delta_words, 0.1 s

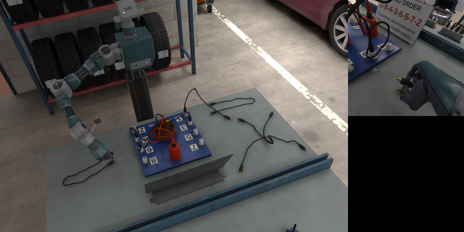R -458 1246 1058, 28 93 22, 61 0 -79, 3, tips 18 34 106, 18 60 108, 7 45 63, -11 42 56, -22 42 51. Base. Camera 1283, -6 68 73, 100 9 0

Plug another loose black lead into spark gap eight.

R right 1 down 1 near 2 tipaway 0 close 3t501508497i501492496m500499501r500500500l500500500 B543525500
